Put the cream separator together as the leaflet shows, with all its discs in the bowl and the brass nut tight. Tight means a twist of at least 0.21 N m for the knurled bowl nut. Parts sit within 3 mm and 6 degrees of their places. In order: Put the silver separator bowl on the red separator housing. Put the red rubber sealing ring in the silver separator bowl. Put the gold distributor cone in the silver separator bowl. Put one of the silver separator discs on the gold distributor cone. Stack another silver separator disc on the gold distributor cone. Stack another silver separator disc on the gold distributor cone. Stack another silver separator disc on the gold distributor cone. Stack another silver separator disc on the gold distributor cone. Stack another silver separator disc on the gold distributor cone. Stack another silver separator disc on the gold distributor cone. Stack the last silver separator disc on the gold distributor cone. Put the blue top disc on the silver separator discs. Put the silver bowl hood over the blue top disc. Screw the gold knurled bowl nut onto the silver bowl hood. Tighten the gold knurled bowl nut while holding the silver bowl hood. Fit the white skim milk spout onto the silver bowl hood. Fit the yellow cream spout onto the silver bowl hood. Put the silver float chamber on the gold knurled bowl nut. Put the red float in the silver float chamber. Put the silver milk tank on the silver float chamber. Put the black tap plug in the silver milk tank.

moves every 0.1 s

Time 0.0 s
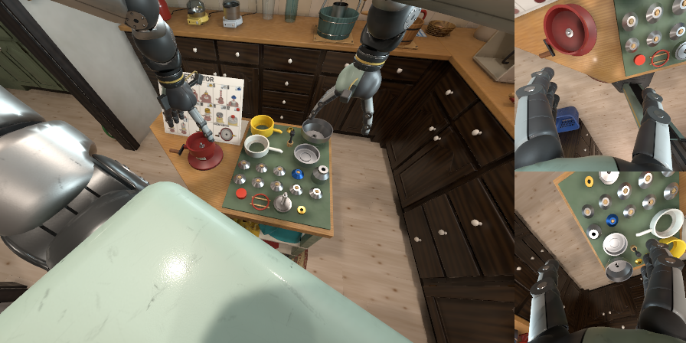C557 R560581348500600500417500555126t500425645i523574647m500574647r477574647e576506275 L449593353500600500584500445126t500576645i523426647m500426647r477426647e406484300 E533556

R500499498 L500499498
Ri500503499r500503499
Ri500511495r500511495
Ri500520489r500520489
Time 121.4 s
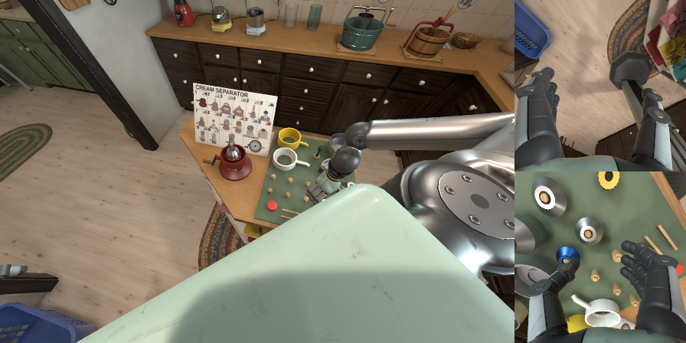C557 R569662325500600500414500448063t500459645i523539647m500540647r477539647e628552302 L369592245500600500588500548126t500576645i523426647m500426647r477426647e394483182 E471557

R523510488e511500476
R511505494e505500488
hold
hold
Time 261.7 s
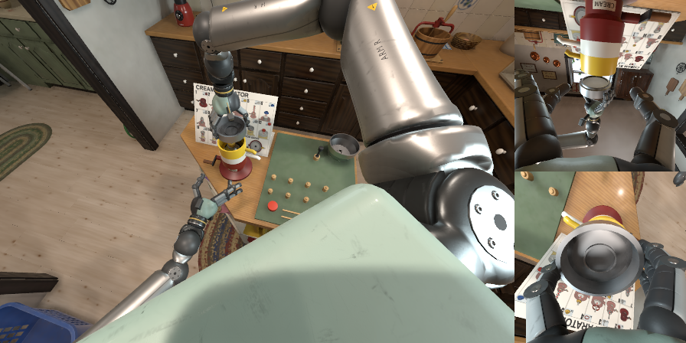C557 R475615374500600499406500467114t500433645i523560647m500565646r477561647e541521345 L461642330525500597403500525093t500556645i523401632m500446646r477401633e399621202 E471557

R494497500
hold
hold
hold
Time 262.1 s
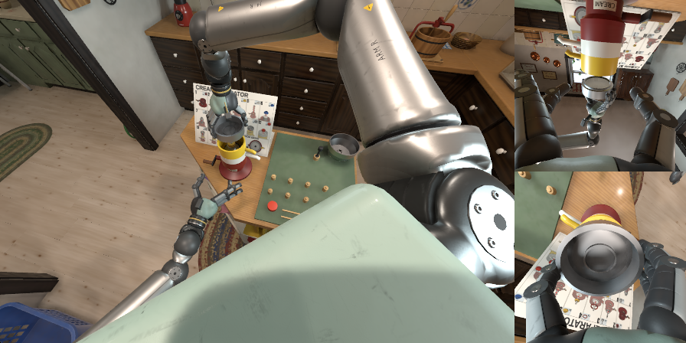C557 R474615374500600500406500467114t500433645i523560647m500565646r477561647e538521345 L461642330525500597403500525093t500556645i523401632m500446646r477401633e399621202 E471557

R500508498
R500518498
R500524499
R500524499
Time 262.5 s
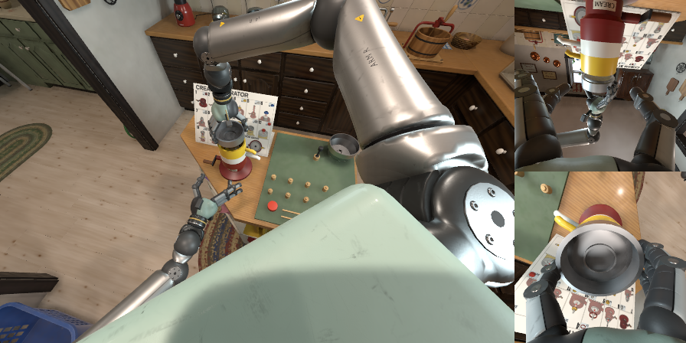C557 R474623374500600500406500467114t500433645i523560647m500565646r477561647e538525346 L461642330525500597403500525093t500556645i523401632m500446646r477401633e399621202 E471557

R501520499
R501513498t500523504i500489501m500482503
R501505498
hold
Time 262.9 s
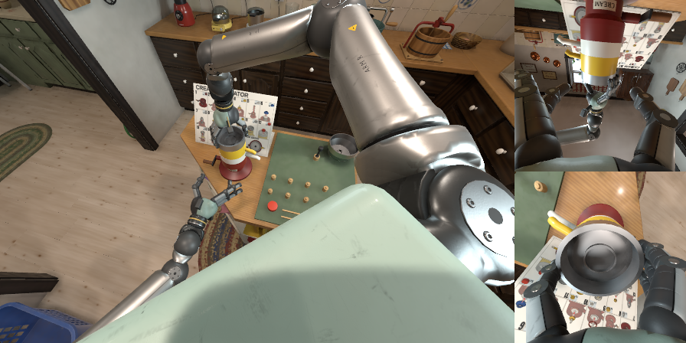C557 R474629374500600500406500467114t500433645i523560647m500565646r477561647e537529347 L461642330525500597403500525093t500556645i523401632m500446646r477401633e399621202 E471557

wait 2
R500500499t500517503i500492501m500486502r500489501
Rt500506502i500497501m500495501r500496501
Rt500499500i500501500m500501500r500501500
hold
Ri500501500m500501500r500501500
R501499499t500500501i500501500m500501500r500501500
Rt500498500i500503500m500503500r500503500
Rt500495500i500509500m500506500r500508500
Rt500493499i500512500m500507500r500511500
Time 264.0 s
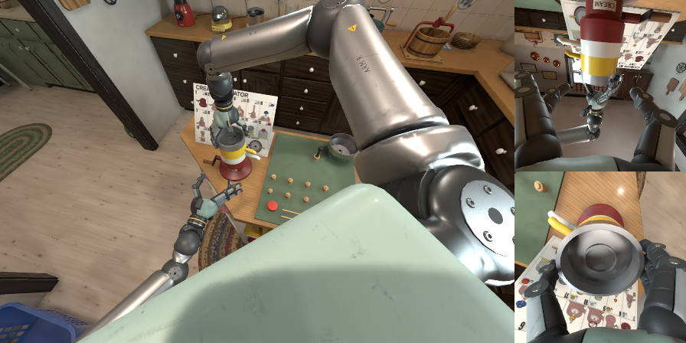C557 R474629374500600500406500467125t500427645i523566647m500570646r477567647e537529347 L461642330525500597403500525093t500556645i523401632m500446646r477401633e399621202 E471557

Rt500493498i500511498m500508498r500510498
Rm500504499
Rt500498499r500503499
hold
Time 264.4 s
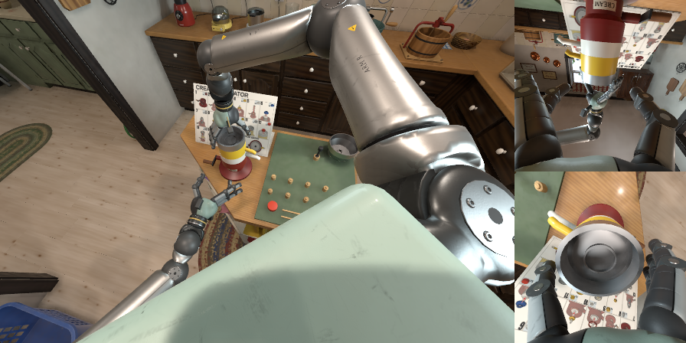C557 R474629374500600500406500467126t500421643i523577645m500577645r477577645e537529347 L461642330525500597403500525093t500556645i523401632m500446646r477401633e399621202 E471557

hold
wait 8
R500497499
R500489499
R501481499
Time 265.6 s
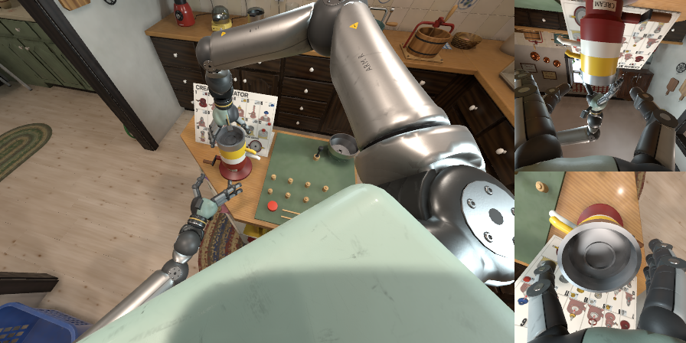C557 R473626374500600500406500467126t500421643i523577645m500577645r477577645e537528347 L461642330525500597403500525093t500556645i523401632m500446646r477401633e399621202 E471557

R501477499
R501478499e498487496
R501487499
hold
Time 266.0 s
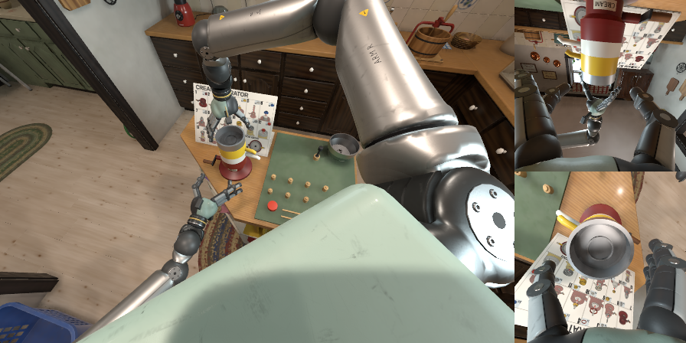C557 R474618375500600500406500467126t500421643i523577645m500577645r477577645e538523346 L461642330525500597403500525093t500556645i523401632m500446646r477401633e399621202 E471557

hold
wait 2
Ri500502499r500501499
Rt500501501i500508496m500499501r500508496
Rt500502501i500513493m500498501r500517491
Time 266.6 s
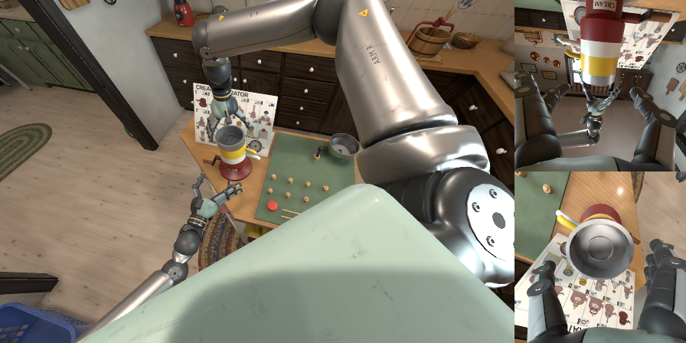C557 R474619374500600500406500467126t500421643i523579644m500577645r477579644e538523346 L461642330525500597403500525093t500556645i523401632m500446646r477401633e399621202 E471557

Rt500503502i500517491m500497501r500520488
Ri500518488r500515489
Rt500502501i500512491r500510492
hold
